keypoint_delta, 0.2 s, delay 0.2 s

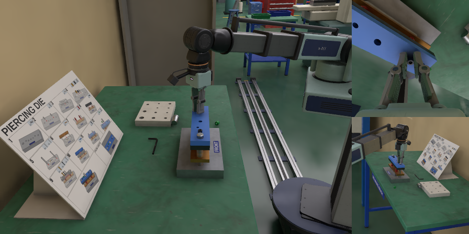R 59 410 843, 0 100 0, -51 0 86, 12. Base. Camera 556, -2 46 89, 100 4 0

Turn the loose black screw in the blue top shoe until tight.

R506501496529499519471499483 B500500500
